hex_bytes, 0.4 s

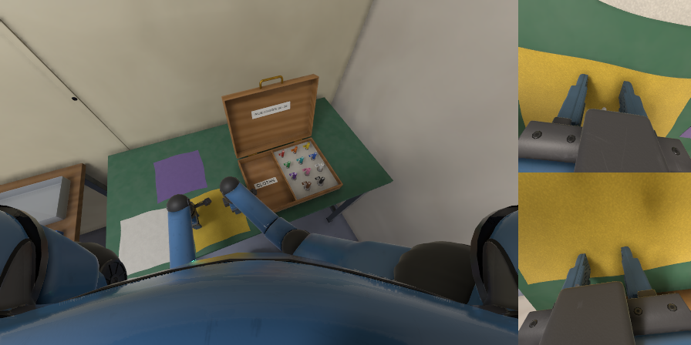R -108 860 303, 1 100 0, -37 1 93, 44. L -285 859 233, 0 100 0, -37 0 93, 45. Base. Head 0 60. Camera 874, 0 87 50, 100 0 0

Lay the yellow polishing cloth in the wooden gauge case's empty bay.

7FF7FF82D8008008008767FB80783380080080086C800800800800800
